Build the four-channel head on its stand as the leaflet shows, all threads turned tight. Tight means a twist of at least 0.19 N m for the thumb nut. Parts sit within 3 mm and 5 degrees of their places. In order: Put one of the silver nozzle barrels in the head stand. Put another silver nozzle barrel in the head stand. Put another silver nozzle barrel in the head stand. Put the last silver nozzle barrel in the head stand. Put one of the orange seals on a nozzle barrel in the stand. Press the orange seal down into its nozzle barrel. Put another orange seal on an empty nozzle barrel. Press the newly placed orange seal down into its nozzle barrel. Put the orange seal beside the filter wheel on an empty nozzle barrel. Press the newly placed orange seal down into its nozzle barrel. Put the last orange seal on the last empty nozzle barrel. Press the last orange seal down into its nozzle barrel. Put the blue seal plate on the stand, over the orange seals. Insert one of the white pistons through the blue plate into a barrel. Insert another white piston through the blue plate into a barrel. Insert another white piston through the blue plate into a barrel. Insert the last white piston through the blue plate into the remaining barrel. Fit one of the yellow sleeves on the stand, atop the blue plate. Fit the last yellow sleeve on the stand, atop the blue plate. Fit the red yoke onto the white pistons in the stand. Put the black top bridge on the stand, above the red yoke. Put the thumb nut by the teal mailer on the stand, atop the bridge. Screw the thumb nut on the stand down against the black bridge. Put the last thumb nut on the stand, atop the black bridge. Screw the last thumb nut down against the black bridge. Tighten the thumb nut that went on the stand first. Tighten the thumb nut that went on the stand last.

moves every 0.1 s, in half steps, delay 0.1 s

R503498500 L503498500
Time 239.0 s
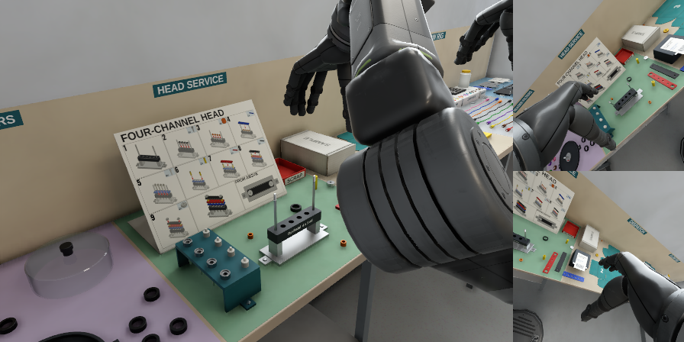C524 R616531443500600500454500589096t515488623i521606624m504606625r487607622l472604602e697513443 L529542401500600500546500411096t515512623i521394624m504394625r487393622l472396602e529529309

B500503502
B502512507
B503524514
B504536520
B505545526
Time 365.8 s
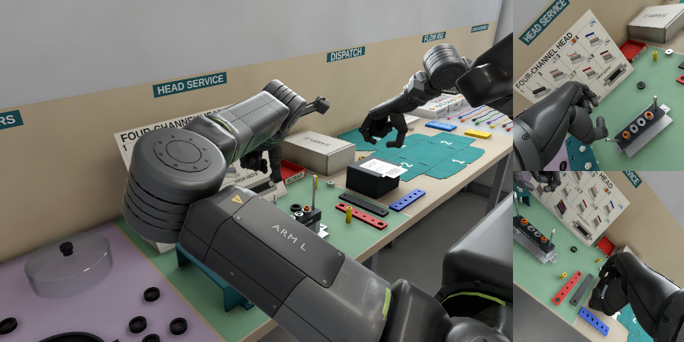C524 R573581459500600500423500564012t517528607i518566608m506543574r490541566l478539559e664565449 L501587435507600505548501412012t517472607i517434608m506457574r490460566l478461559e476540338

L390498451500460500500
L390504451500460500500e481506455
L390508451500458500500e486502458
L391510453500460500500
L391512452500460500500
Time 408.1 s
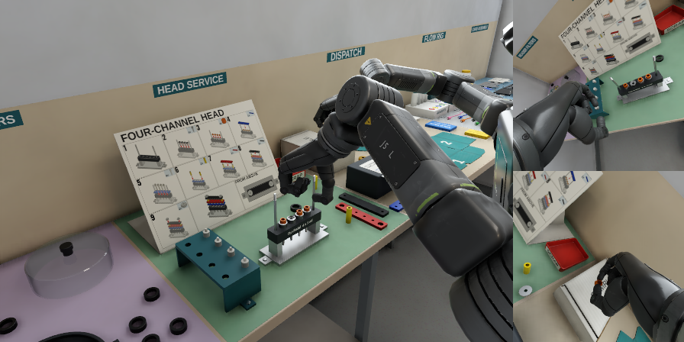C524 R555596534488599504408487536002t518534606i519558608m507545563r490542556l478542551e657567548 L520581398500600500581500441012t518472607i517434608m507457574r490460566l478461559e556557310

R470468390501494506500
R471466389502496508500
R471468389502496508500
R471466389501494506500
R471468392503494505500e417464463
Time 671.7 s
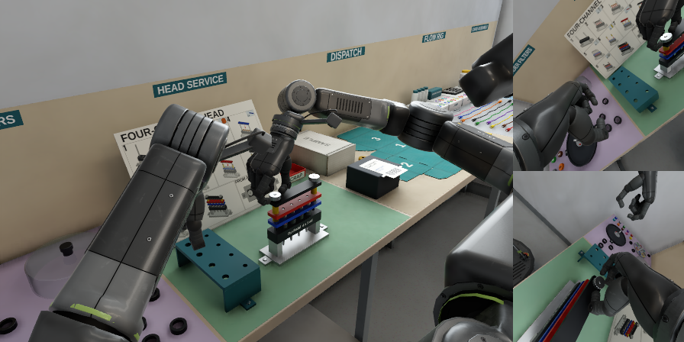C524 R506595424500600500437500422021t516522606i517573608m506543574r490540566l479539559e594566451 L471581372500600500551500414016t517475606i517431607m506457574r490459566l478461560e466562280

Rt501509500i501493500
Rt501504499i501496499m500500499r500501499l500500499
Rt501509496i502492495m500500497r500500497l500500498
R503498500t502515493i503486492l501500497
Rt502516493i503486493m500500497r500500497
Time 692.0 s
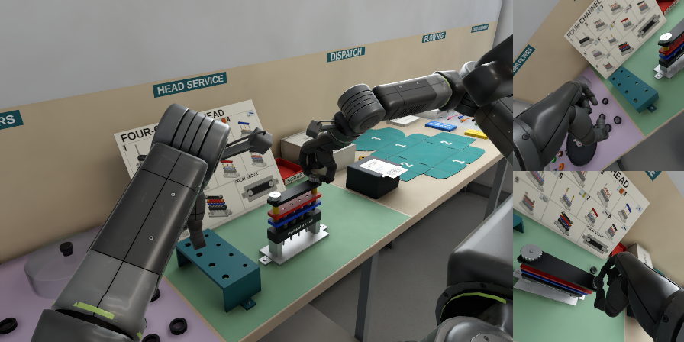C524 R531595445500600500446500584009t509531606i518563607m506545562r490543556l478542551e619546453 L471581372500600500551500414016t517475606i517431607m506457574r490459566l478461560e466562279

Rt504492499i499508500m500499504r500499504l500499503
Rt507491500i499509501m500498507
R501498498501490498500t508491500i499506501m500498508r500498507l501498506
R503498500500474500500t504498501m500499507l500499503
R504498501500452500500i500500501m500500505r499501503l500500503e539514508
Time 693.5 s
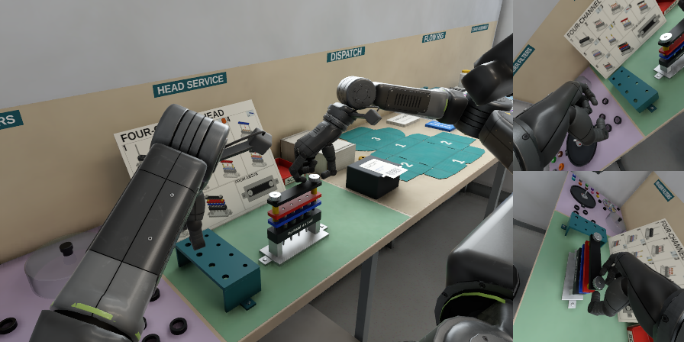C524 R530595444500600500406500465022t516521606i517572608m506543574r490541566l479539560e628563458 L471581372500600500551500414016t517475606i517431607m506457574r490459566l478461560e466562279

hold
R504498498500494500500
hold
R503498500500500500500
Rt500503500i500497500
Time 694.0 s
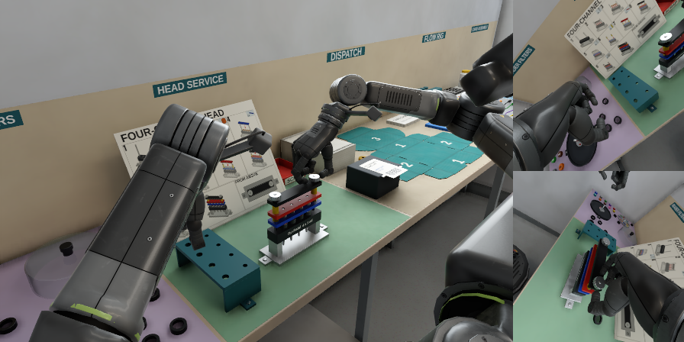C524 R530595444500600500414500449022t516521606i517572608m506543574r490541566l479539560e625564458 L471581372500600500551500414016t517475606i517431607m506457574r490459566l478461560e466562279

Rt501508500i501492500
Rt501509500i501493500
Rt501504499i501496498m500500499r500500499l500501499
Rt501509496i502492495m500500497r500500497l501500497
Rt502515493i503486492
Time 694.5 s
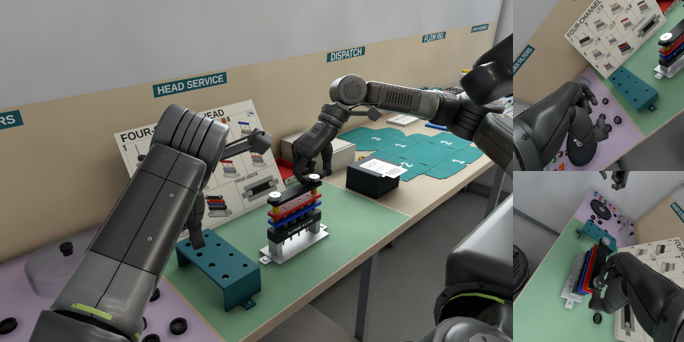C524 R530595444500600500414500449012t517528606i518566608m506543574r490541566l478539560e625564458 L471581372500600500551500414016t517475606i517431607m506457574r490459566l478461560e466562279

Rt501516493i502485493m500500497r500500497l501501497
R501496498t502517493i502484493m500500497r500500497l501501497
Rt502518493m500500497
Ri503484492m500500497r500500497l500500498
Rt502517492m500500497r500500497l500500498
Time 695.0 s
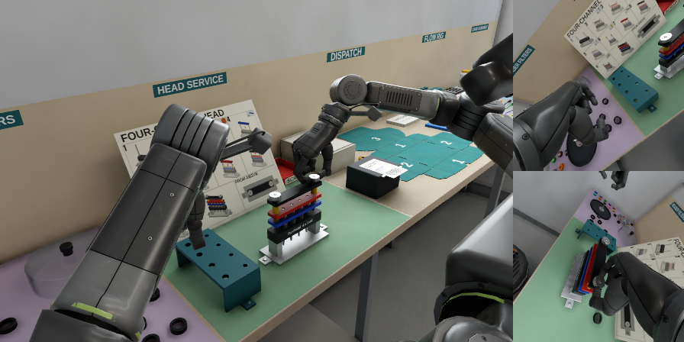C524 R530595444500600500414500449009t517530606i518564607m506543569r490540561l479540555e625564458 L471581372500600500551500414016t517475606i517431607m506457574r490459566l478461560e466562279

Rt502517491m500500497l500500498
R502498497500518500500m500500497r500501497l500501498
R504498495500550500500
R504496495500558500500
R502496497500538500500m500501499r499501499l500501499
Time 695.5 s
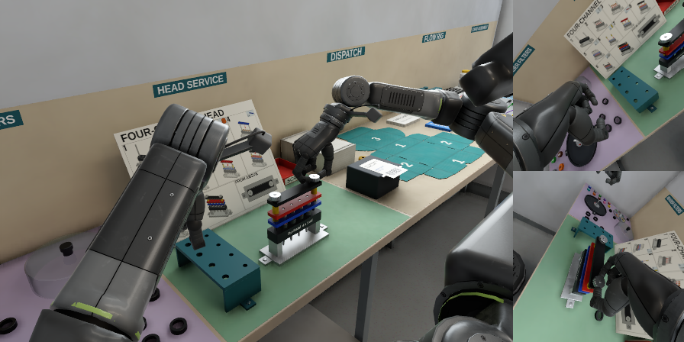C524 R530596444500600500408500461009t516530606i518564607m506544564r490541557l479541552e628563458 L471581372500600500551500414016t517475606i517431607m506457574r490459566l478461560e466562279

hold
hold
R501496498t506517491m500501499r500501499
R501496498502506501500
R501496498502534501500
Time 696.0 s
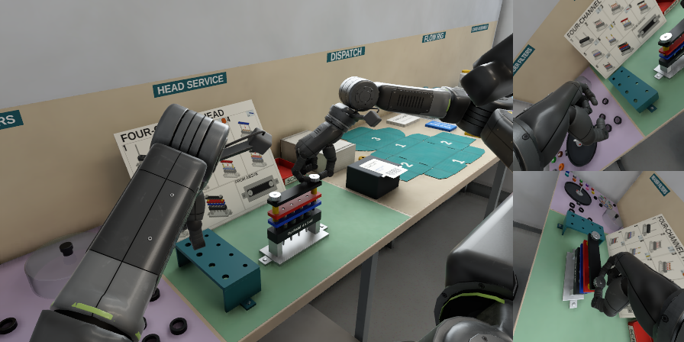C524 R531595444500600500403500477009t514530606i518564606m506545563r490542556l478542551e630561457 L471581372500600500551500414016t517475606i517431607m506457574r490459566l478461560e466562279

R501496498500560500500
R501496498500552500500e507468493
hold
hold
hold
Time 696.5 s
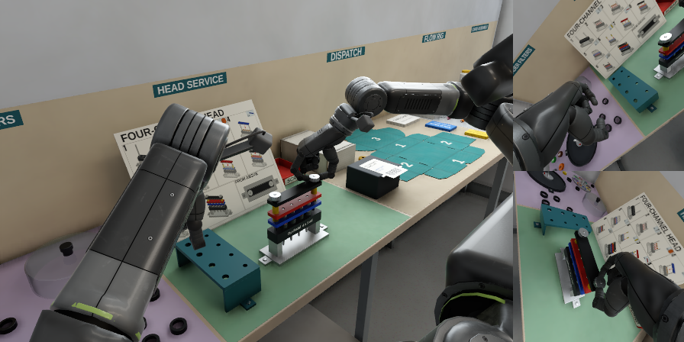C524 R531595444500600500400500507009t512531606i518564606m506545563r490543556l478542551e632556456 L471581372500600500551500414016t517475606i517431607m506457574r490459566l478461560e466562279

Rt509517491i502485493
R501496498500520500500
R501496498500552500500
R502496494500560500500
R500496490502538501500
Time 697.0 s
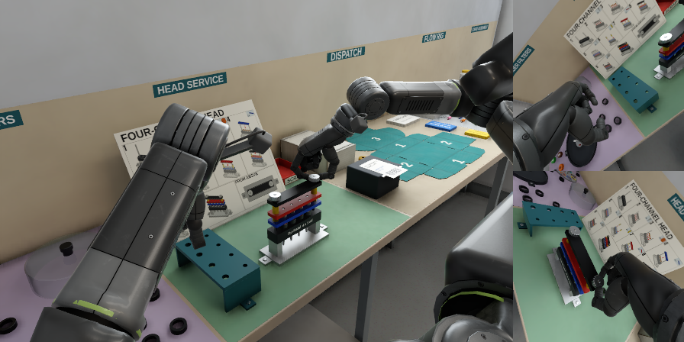C524 R531596445500600500404500527008t514531605i518563607m506545563r490543556l478542551e632555456 L471581373500600500551500414016t517475606i517431607m506457574r490459566l478461560e466562280

R498496489
Rt508515493i503487494
Rt508514493i502488494
Rt506510496i501491496
Rt502504498i500497499
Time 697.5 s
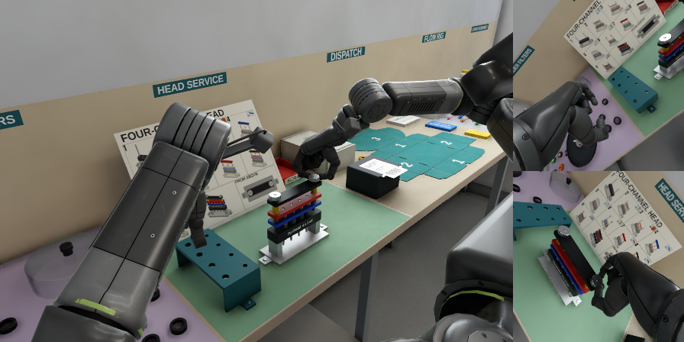C524 R531595446499600500407499538006t515532605i518562607m506545563r490543556l478542551e631553456 L471581372500600500551500414016t517475606i517431607m506457574r490459566l478461560e466562279

R497496488t499499500i500500499
Rt500498500i500501500
Rt501497500i500500499
Ri500501499
Rt502495500i500504499m500499502r500499501l500499501
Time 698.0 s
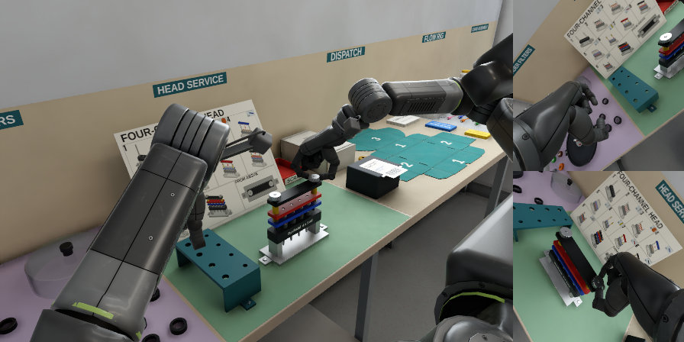C524 R531595445499600500407499537011t512529606i518565607m506545563r490543556l478542551e631553455 L471581372500600500551500414016t517475606i517431607m506457574r490459566l478461560e466562279

Rt503491500i499508500m500499505r500497503
R501500498501498498500t504491500i499508501m500500506r500498506l501498505
R502500501501488498500t503495500i499504501m500500506l501499504
R502500501500472500500t502500500m500500506
R503498500500452500500m500499505r500500502l501499503
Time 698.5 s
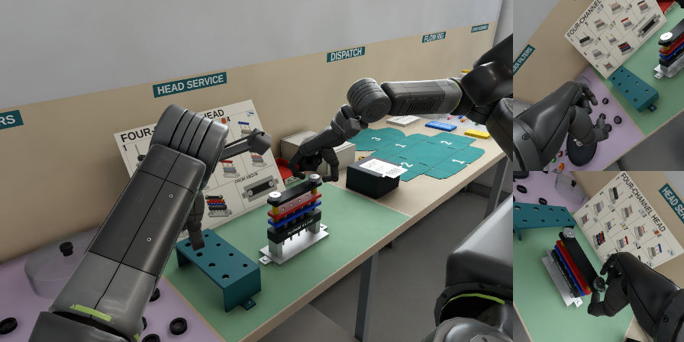C524 R530595444500600501405500532024t516520606i517573607m506544570r490540562l479540555e630553455 L471581372500600500551500414016t517475606i517431607m506457574r490459566l478461560e466562279

R503498500500436500500r500500502
R501498498500426500500r500500502l500499503
R500498500500422500500m500500501r500500502e483530507
R501498498500422500500r500500502
R501498498500422500500
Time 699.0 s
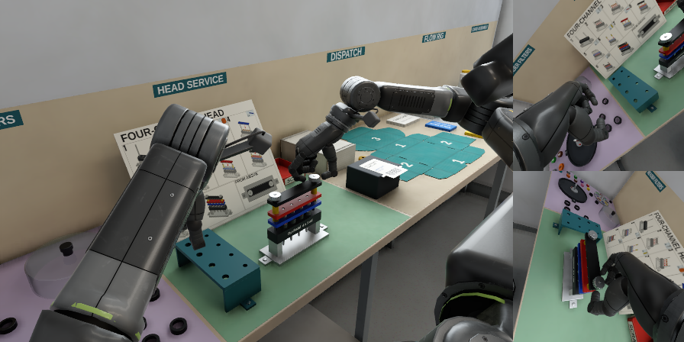C524 R530595444500600500403500476022t517521606i517573607m506544574r490540565l479539559e630560457 L471581372500600500551500414016t517475606i517431607m506457574r490459566l478461560e466562279

R501498498500424500500
R500498497500428500500e447512499
R500498497502442501500
R501498498502460501500
R503498500500478500500
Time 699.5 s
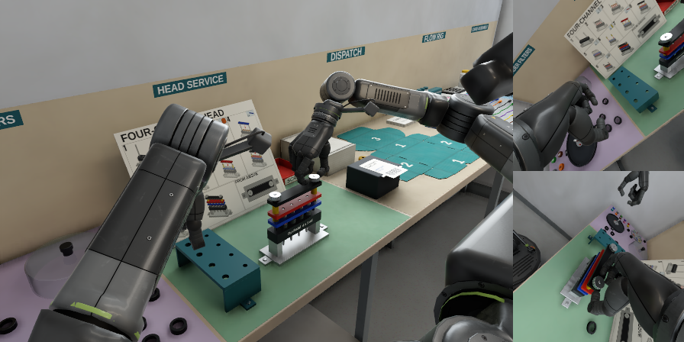C524 R530595444500600500432500427022t517521606i517573607m506544574r490540566l479539559e619565458 L471581372500600500551500414016t517475606i517431607m506457574r490459566l478461560e466562279

hold
hold
hold
Rt500505500i500495500
Rt500511500i501489500
Rt501509500i501493500
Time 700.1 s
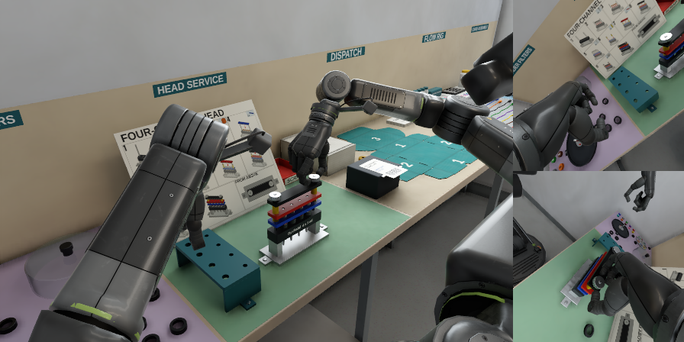C524 R530595444500600500437500423018t517524606i517570608m506544574r490540566l479539559e617565457 L471581372500600500551500414016t517475606i517431607m506457574r490459566l478461560e466562279

Rt500503499i500497499m500500499r500500499l500501500
Rt501508496i502493495m500500497r500500497l501501498
Rt502515493i503486492
Rt502516493i503486492m500500497r500500497l501501497
Rt502518492i503483492m500500497r500500497
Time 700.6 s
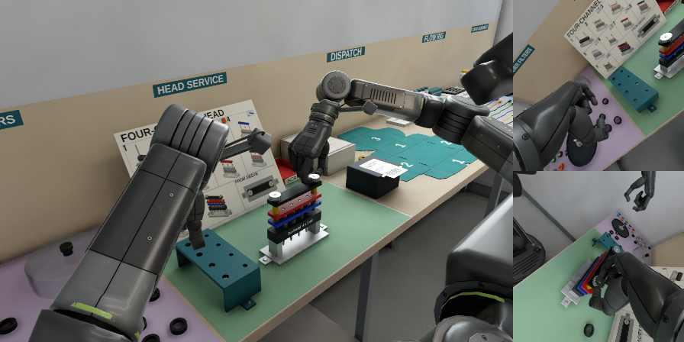C524 R530595444500600500436500423009t518530606i518565606m506544571r490540563l479540557e617565457 L471581372500600500551500414016t517475606i517431607m506457574r490459566l478461560e466562279

Rm500500497l500500498
Rm500500497r500500497l500500498
Rm500500497l500500498
hold
R504498495500504500500m500500497r500501498l500501498
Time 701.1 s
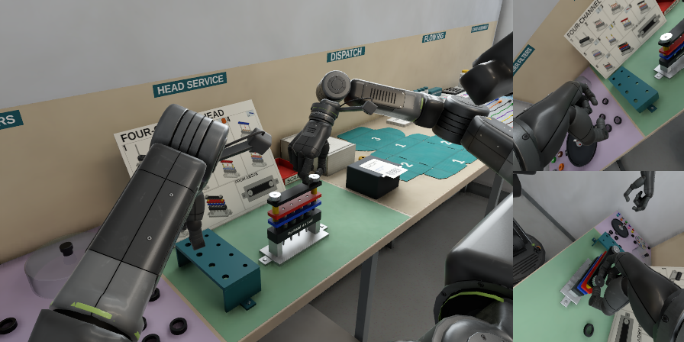C524 R530595444500600500436500423009t518531606i520564607m506544567r490540559l479540554e617565457 L471581372500600500551500414016t517475606i517431607m506457574r490459566l478461560e466562279

R504498495500532500500
R506500495500560500500
R506498495502550501500t502518491m500501498r500501498l500501498
hold
R502498497500506500500
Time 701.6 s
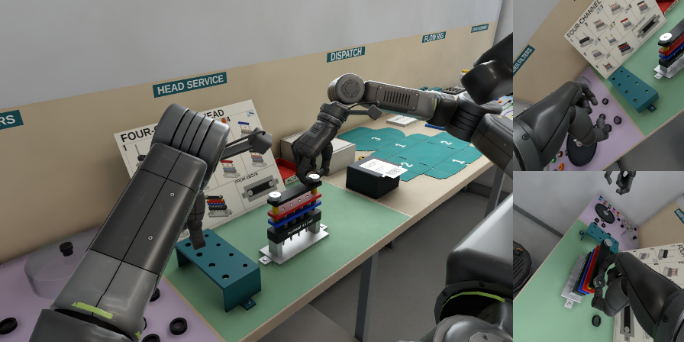C524 R530595444500600500417500444008t514531606i520564607m506544564r490541557l478542551e624564458 L471581372500600500551500414016t517475606i517431607m506457574r490459566l478461560e466562279

Rt507517492r499502499
hold
hold
R502498497501534498500e521482498
R502498497500562500500
R502498497502552501500
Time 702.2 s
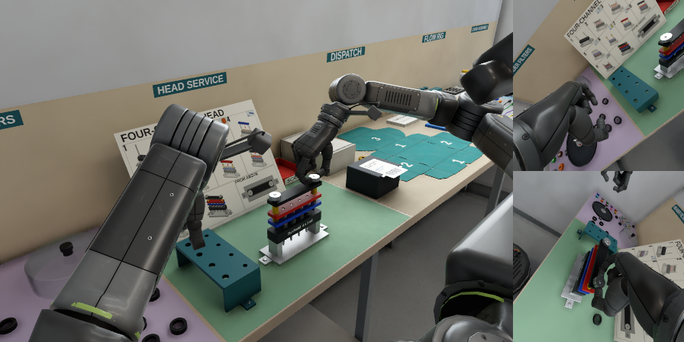C524 R530595444500600500413500451008t514531606i521563607m506545563r490543555l478542551e626563458 L471581372500600500551500414016t517475606i517431607m506457574r490459566l478461560e466562279

R502498497500526503500t509518491
R501498498500508500500
hold
Rt512518491i500485492
R501498498500520500500
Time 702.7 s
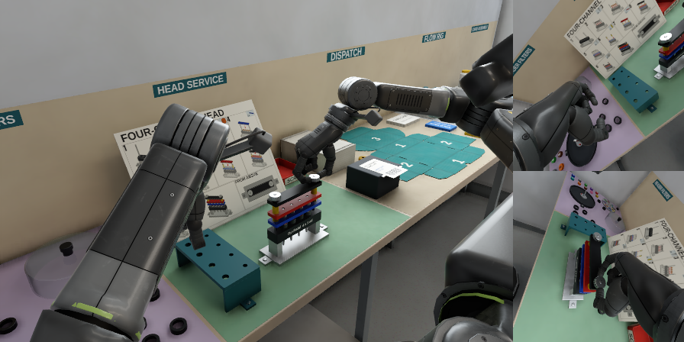C524 R531595444500600500404500472008t511531606i521563607m506545563r490543555l478542551e629561457 L471581372500600500551500414016t517475606i517431607m506457574r490459566l478461560e466562280

R501498498500554500500
R501498498502562501500
R501498498502540501500t513518490
Re502486497
hold
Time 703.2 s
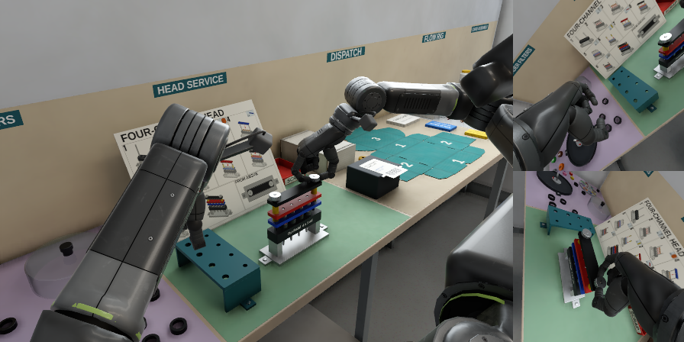C524 R531595443500600500400500501008t517531606i521563606m506545563r490543555l478542551e632557457 L471581372500600500551500414016t517475606i517431607m506457574r490459566l478461560e466562280

Rt500516493i501485493
Rt497508497i500490495
R505494514t498498501i499499499
Rt498492504i499504501
Rt498492502i500504500
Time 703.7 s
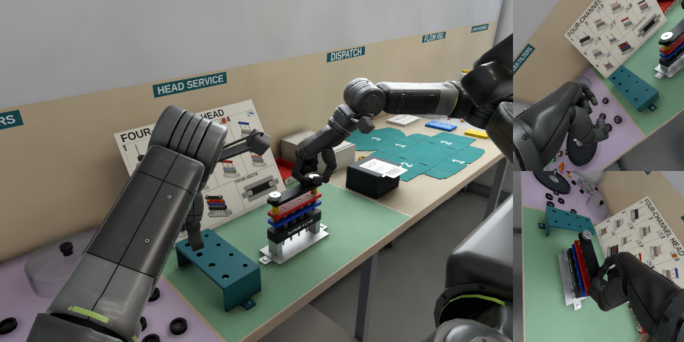C524 R530596442500600500400500503000t527543602i520557605m506545563r490543555l478542551e631556456 L470581371500600500551500414016t517475606i517431607m506457574r490459566l478461560e466562279

Rt498494502i500504500
Rt498495500i500503500
Rt498493501i500506500m500500502r500499501l500499501
Rt496486501i499510500m500499506r500499502
Rt489486502i498511501r500498506l500499504
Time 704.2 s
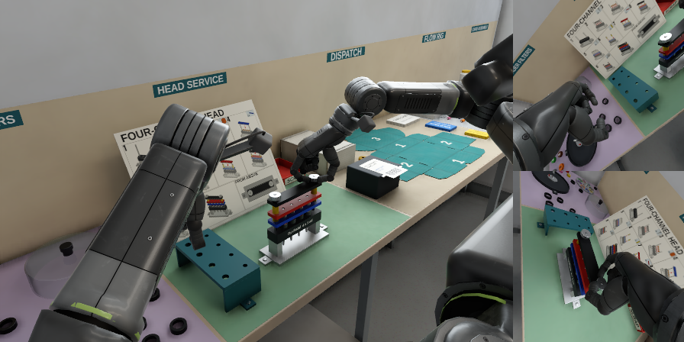C524 R530595443500600500400500503006t528533604i520565606m506545563r490543556l478542551e632556456 L471581372500600500551500414016t517475606i517431607m506457574r490459566l478461560e466562280

R503498502t490490501i497505501m500500506r500499504l501497505
Rt493498501m500500506r500498507l501498506
Rr500499505l501499504
Rl500501503
Ri500499500m500500501r500500502l501500502
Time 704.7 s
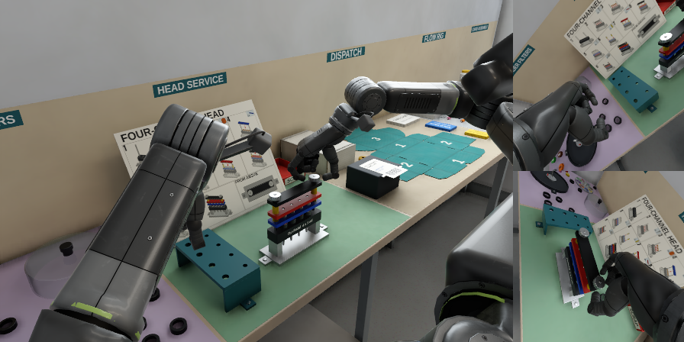C524 R531595444500600500400500503023t516521606i517573607m506544573r490540564l478539558e632556456 L471581372500600500551500414016t517475606i517431607m506457574r490459566l478461560e466562279

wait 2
R503498500500498500500
R503494500500486500500
R503488500500470500500
R501480498500450500500
R501474498500436500500
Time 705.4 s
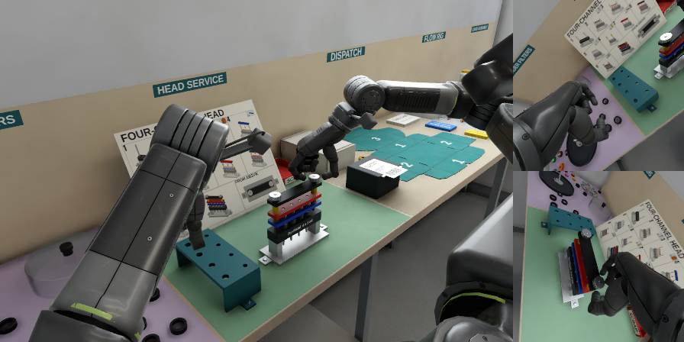C524 R531595444500600500400500494022t516521606i517572607m506544574r490540566l479539560e631557457 L471581372500600500551500414016t517475606i517431607m506457574r490459566l478461560e466562279

R501472498500428500500
R503474500500428500500
R503478500500442500500e461504499
R503484500500458500500
R503490500500478500500
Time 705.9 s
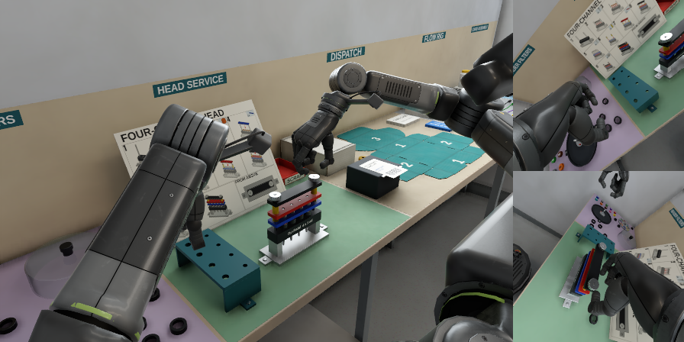C524 R531589444500600500418500442022t516521606i517572607m506544574r490540566l479539560e623561457 L471581372500600500551500414016t517475606i517431607m506457574r490459566l478461560e466562279

hold
hold
hold
Rt501500501i499501502m500500501
Rt501495509i499508511m499501512r500499505l500500501
Rt503484516i501520517m498511533r499502527l501498514
